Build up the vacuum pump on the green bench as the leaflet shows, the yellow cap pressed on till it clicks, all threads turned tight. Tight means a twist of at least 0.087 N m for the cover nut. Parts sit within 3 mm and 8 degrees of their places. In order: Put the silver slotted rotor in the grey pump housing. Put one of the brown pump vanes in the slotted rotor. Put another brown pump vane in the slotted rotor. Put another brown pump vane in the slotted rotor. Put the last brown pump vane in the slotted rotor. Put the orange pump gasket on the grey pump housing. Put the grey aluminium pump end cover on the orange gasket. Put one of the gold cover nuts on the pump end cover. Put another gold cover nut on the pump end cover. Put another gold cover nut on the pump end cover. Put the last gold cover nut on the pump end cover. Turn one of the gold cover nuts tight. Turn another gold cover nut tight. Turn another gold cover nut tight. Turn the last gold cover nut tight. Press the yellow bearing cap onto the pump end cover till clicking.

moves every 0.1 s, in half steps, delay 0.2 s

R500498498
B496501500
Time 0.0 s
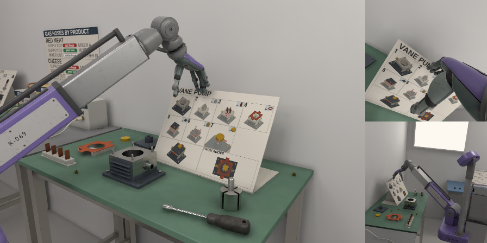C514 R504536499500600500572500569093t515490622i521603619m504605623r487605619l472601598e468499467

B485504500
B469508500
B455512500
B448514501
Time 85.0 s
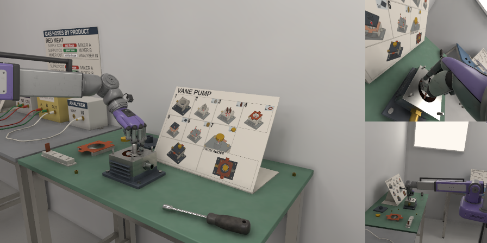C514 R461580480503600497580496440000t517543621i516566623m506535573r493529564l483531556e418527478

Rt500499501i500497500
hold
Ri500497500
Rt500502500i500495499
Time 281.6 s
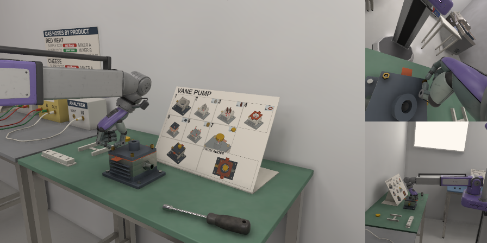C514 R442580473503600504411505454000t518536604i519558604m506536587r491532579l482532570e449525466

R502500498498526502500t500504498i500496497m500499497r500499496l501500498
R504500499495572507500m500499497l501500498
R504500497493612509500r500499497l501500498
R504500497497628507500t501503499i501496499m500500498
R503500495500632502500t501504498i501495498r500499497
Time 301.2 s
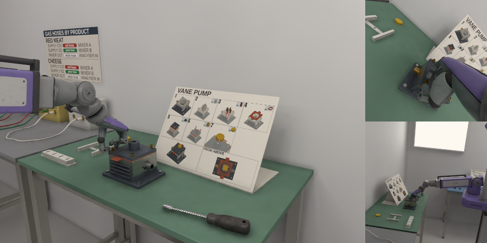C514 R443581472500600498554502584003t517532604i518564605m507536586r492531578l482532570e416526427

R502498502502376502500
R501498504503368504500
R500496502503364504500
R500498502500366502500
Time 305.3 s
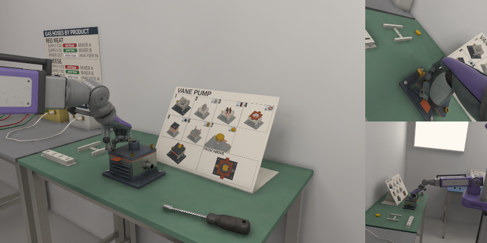C514 R444580472499600499538501593000t518538603i520556603m507534581r492530572l483532565e425526425

R494504499500618498500
R494504499500626498500t502508495i502491495m500500499l501500499
R494504501500632498500
R494504501498636498500t502510494i500490494m500499498r499499498
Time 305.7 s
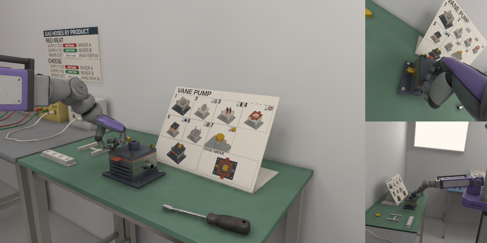C514 R443580471498600500591501542000t517538603i521556603m507534580r492530572l483532565e411525432

R494504503498634498500
R496504503496636499500t502511493i499489494r499500497l501500499
R496504503498634500500
R496504503498634500500t502512492i503488493m500500498l501500499
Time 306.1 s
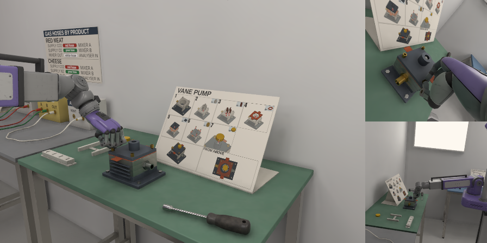C514 R442580471499600501590501457000t518538604i519556603m507533578r492530571l482531564e406526453

R498504502504634501500t502513491i503487492r500500498
R498504502510628501500
R500504500510588499500t501514490i503486491m500500499r500500498l501500499
R500504500504544499500
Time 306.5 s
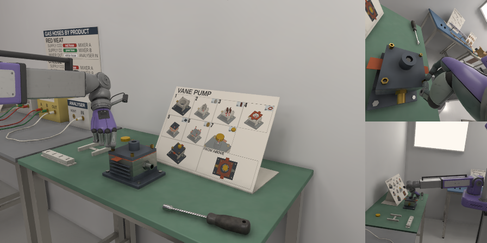C514 R442580472501600503525502403000t518538604i519556603m507533576r492530569l482531562e418526473

R500504498t501516489m500500499r500500497
Rt502516488i503485490m500500498
hold
Rt501510494i502491495m500500499r500500499
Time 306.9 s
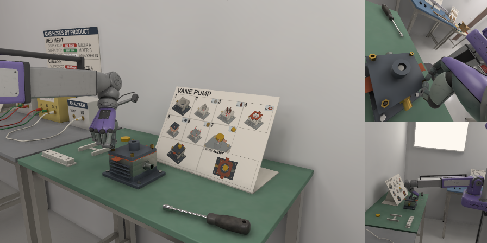C514 R442580472503600505496505400000t518538604i520556603m507533575r492530567l483531561e427526475

Rt500501500i500499500m500500501r500500501l500500501
R500504498502498502500t500499500i500501500
hold
R500504498498476500500t500498500i500502501
R502502498490430501500
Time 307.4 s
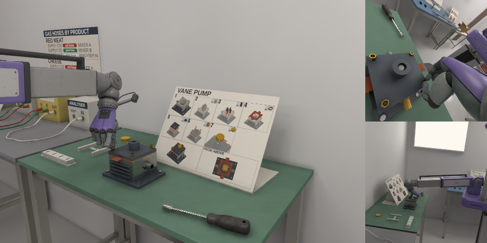C514 R442580472503600505497506400000t518538604i519556603m507533575r492530568l482531561e427526475

R501502496488390502500t500494501i499506502
R501502496492372501500t499495500i498509503m500501503r499500503l500500502
R503502493496366499500t499497500i498509503r499500505
R503500493500366498500i499505502m500500507r500500505l501500506
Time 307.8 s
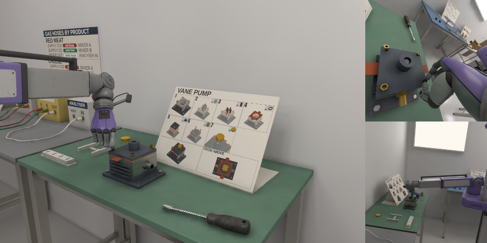C514 R442580472500600502533502406000t518535604i519558602m507533575r492530568l482531561e419526473

R503498493500368498500i500500501m499501507r500500505l501500505
R501498496502366498500i500498500m499502507r500501503l500501506
R502496498502366500500i500498499m500501503r500501502
R504498497502366500500m500501503r500501502
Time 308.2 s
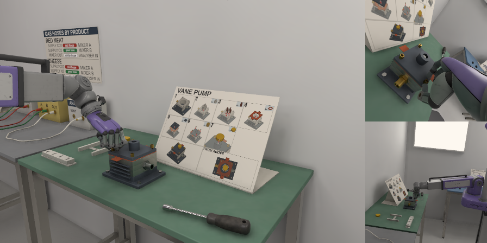C514 R442581472499600499594501465003t518532604i518566606m507534582r492530574l483531566e407527455

R504498497504372499500m500501502l500501502
R504498497504380499500
R504496499504384499500
R504496499504388499500
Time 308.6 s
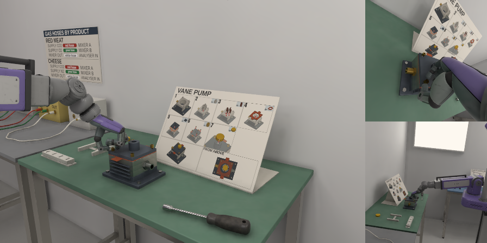C514 R443581472499600498588502548003t517532604i518564605m506535586r492531578l482532570e410526434

R504496501504388501500
R504496501504384501500
R503496504502376502500
R501498504502370502500
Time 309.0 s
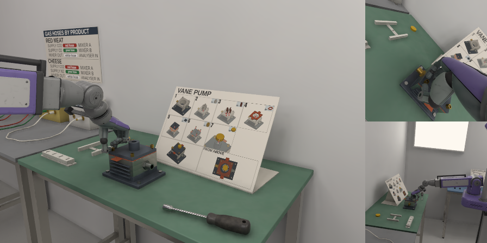C514 R443581472500600498532502595003t517532604i518564605m506536587r492531578l482532570e423526425

R500498502501366504500
R500498502501366504500
R500496500501368504500
R498498500500366502500
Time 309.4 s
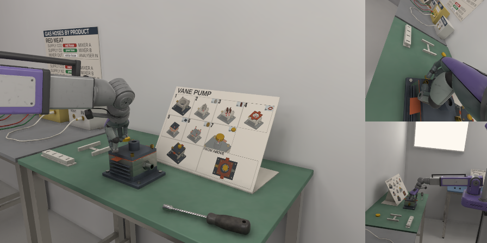C514 R443581473502600499451502587003t517532604i518564605m506536587r492531578l482532570e443527432

R496498501498366502500
R496498501500364498500
R496498499501366494500
R495496497503396493500
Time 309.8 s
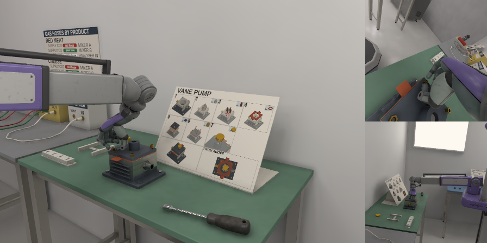C514 R443581473502600501402501520003t517532604i518564605m506536587r492531578l482532570e454527451

R497496496502446498500
R500496498500482500500
R500498498
hold
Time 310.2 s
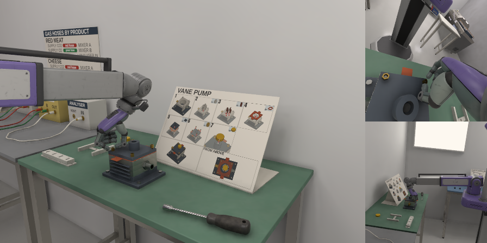C514 R442581473503600505411505454003t517532604i518564605m506536587r492531578l482532570e450526466

Rt500502500i500498500
Rt500505500i501495499
hold
Ri501495499
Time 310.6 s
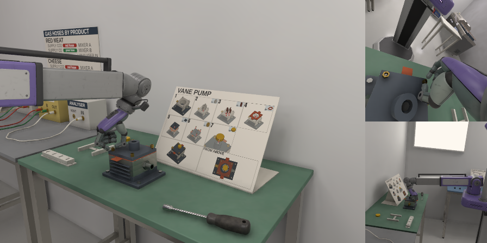C514 R442581473503600504412505453002t517533604i518563605m506536587r492531578l482532570e449526467

Rt500499500i500496499
Rt500497500i500496499
Rt500499499i500499500
Rt501509495i502492495m500499497r500500497l501500499
Rt502518489i503485488m500498496r500499496l501499496
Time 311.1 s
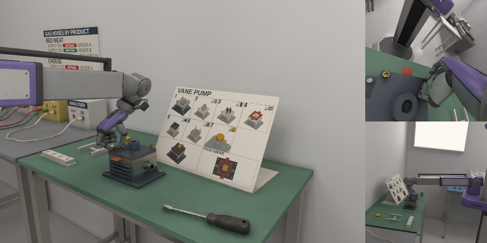C514 R442581473503600504412505453000t517534604i519557604m506536587r492531578l482532570e449526467

Rt503521487i504482485m500498496r500499496l502499496
R502500498500510500500t503519487i503485488m500498496r500499496l502499496
R502500498497550505500t503521486i503482487m500498496r500499496l502500496
R504500497493594507500t503522485i504482486m500499496r500499496l501499496
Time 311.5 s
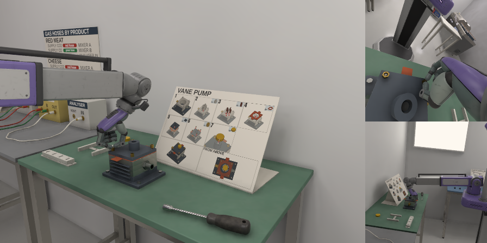C514 R442581473503600504412505453000t517537604i520555602m506534583r492530575l483531566e449526467

R504502497495622507500t503522484i504481485m500499496r500499496l501499496
R504502497499628504500t504522483i505481484m500499496r500499496l500499496
R501502496502628502500m500499496r500499496
R501502496502628502500m500499496r500499496
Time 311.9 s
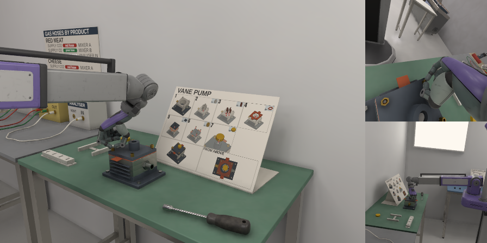C514 R443580473501600500401501510000t516538604i520556603m506533578r492529571l484530561e454527457

R501502496502628500500m500499496r500500496l500501498
R501502496500630500500
R499502494500630500500m500500497r500500497
R499504494502628500500
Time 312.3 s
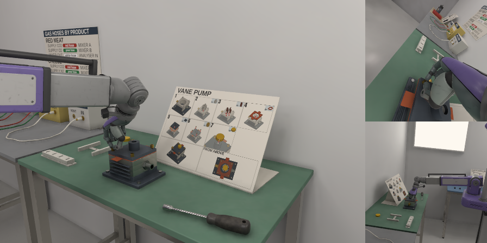C514 R444580473500600499432501574000t516538604i519556603m507532574r492528567l483530558e448526437

R497504494502624498500t507522482m500501498r500500497
R495504495502614498500
R493500495504578497500
R491500495504536497500t509519485i504483486
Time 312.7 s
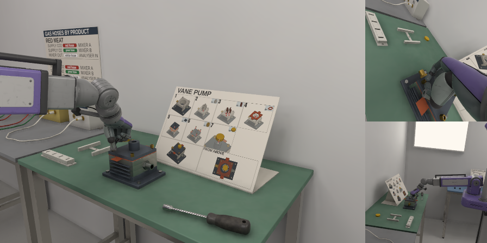C514 R445580472499600499519502598000t512540603i520554602m507532571r492528565l483531557e430526426

Rt508515489i504483486
hold
Rt508516489i504483486l501500500
Rt507514490i503485487m500500501r499501500l500500501
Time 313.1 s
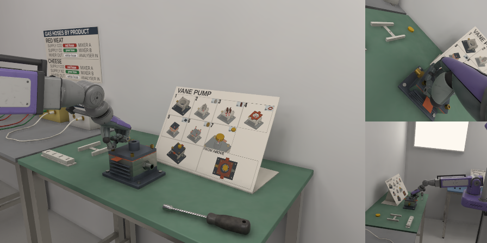C514 R444580472500600500542500591000t513545600i520552601m507532570r492528564l483531557e421526425

Rt505505497i501494495m500502505r499501505l501499504
Rt505493503i499507502m500503514r499501506l500500508
R500502498500498500500t504487505i498512504m500503512r499502511l499501512
R500502498500496500500t503488505m500503509
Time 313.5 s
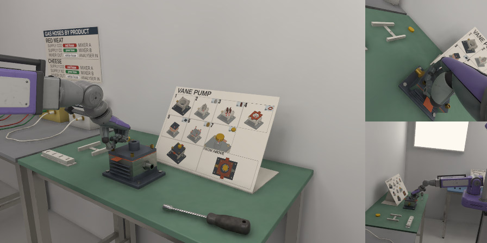C514 R444580472500600500542500591000t513545600i521551601m507533573r492529567l483530559e421526425

R500502498t501490505i498510504m500502505r500502506
R500494498t501492503i499504501
R500476498500504500500t501492503i499501500l501501502
R514462500498514502500t501498500
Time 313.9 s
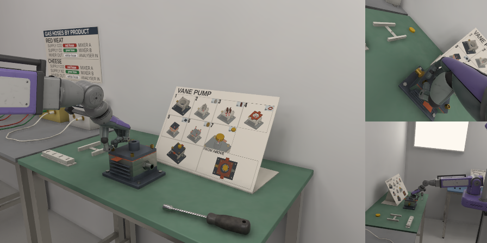C514 R444580472500600500540500591001t517534603i518564605m507536585r491531577l482531569e421526425

R543462506499524506500t500501499
R576474511497528508500
R595486515497526510500
R603492513497520510500t500501500
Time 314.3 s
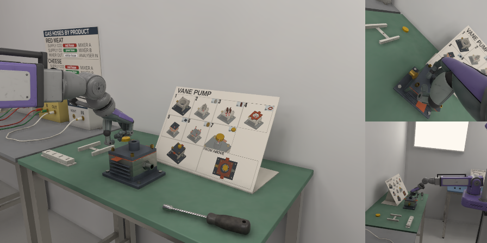C514 R446575472499600499548501588005t518530605i518564605m507536586r492532578l482532570e423521426

R603494513497516510500
R591500511497514508500
R566512509497512507500
R539518504
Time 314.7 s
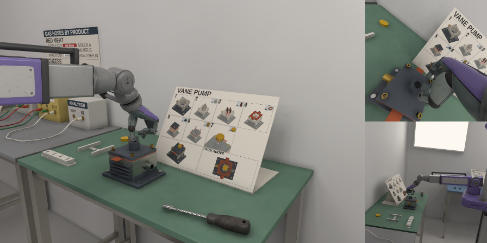C514 R467573476490599498560508579004t518531604i518564605m507536586r492532578l482532570e440519432

R516512500500502502500
R504502497
hold
R500498498
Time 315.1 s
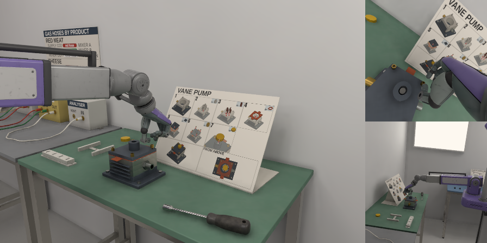C514 R474576477487599498563510577004t518532604i518564605m507536586r492532578l482532570e449521436

R500498498500498498500
R500500498504476497500
R498500500508446499500
R500500500512414498500
R500498500514394496500
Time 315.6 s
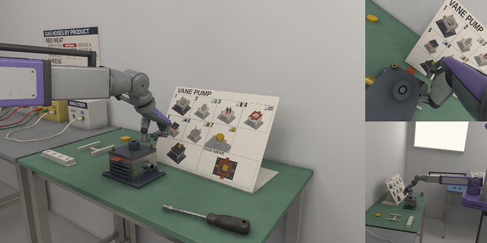C514 R474576477488599497560509580004t518532604i518564605m507536586r492532578l482532570e450521435

R500498500514382496500
R500498500514378496500
R500500500512378496500
R500500500512378496500
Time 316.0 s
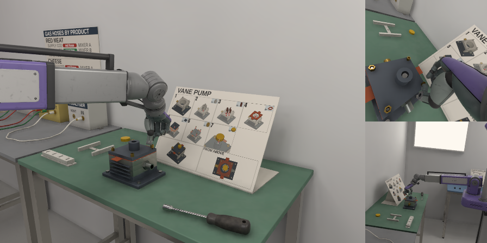C514 R474576477492600498501502600004t518532604i518564605m507536586r492532578l482532570e463523433

R498498502508376497500
R498498502506376497500
R498498500503378495500
R500500500503380495500
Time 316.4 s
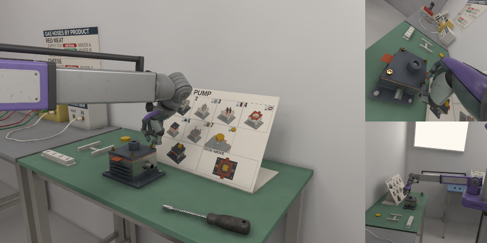C514 R474577478497600500430497571004t518532604i518564605m507536586r492532578l482532570e479525444

R498506500503390493500
R498514500503406492500
R496516499503432492500
R497510496503454493500
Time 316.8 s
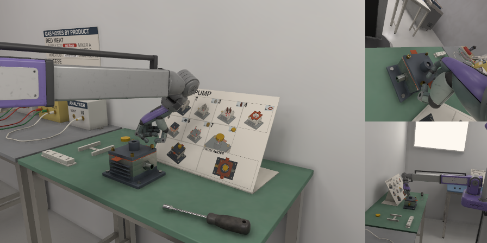C514 R474577478500600502400500501004t518532604i518564605m507536586r492532578l482532570e484524463

R497506496503476495500
hold
R498502498500498498500
Ri500502501
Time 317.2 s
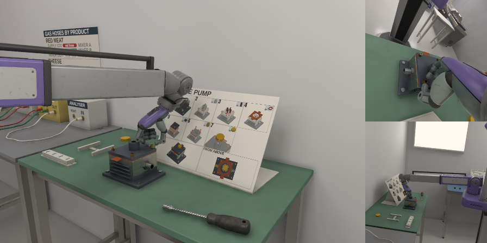C514 R474579478503600505406504467003t518532604i518563604m507536586r492532578l482532570e480525469

hold
Rt500503500i500498500
Rt500505500i500496500
hold
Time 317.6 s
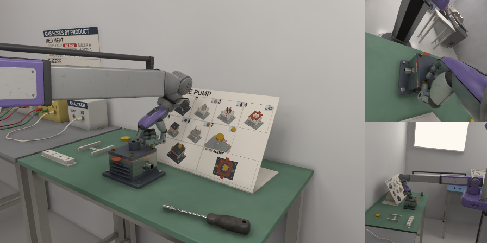C514 R474580478503600505406504466003t518532604i518563604m507536586r492532578l482532570e480525470

Ri501496500
Rt500502500i501496499
Rt500497500i501495499
Rt501505496i501493496m500500499r500499498l500500499
Rt502514490i503487490m500499496r500499496l501500497
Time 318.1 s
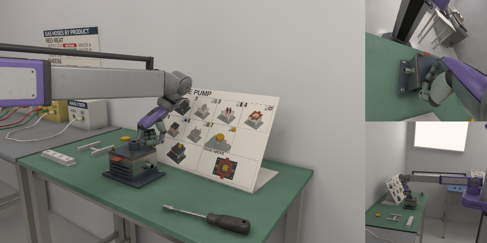C514 R474580478503600505406505466000t518536604i519557604m507536586r492532578l482532570e480526470

Rt501513492i502488491m500498496l501499496
Rt501513493i502489493m500498496r500499496l501499496
R502500498498520502500t501513493m500498496r500499496l501499496
R502502498495562507500t501514492i502488492m500499496r500499496
R504502497494600511500m500499496r500499496l501500497
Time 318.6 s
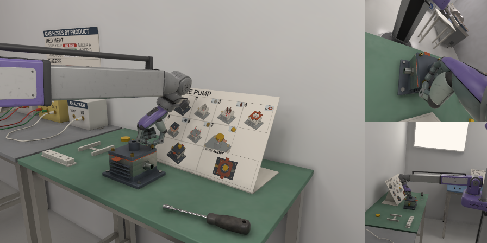C514 R474580478504600505406505466000t519537603i520555603m507534582r492531575l483531566e480525470

R504502497495620509500m500500497r500499496
R504502497499624504500
R501502496500626500500t501514490i503486490m500500498r500500497
R501502496502624500500
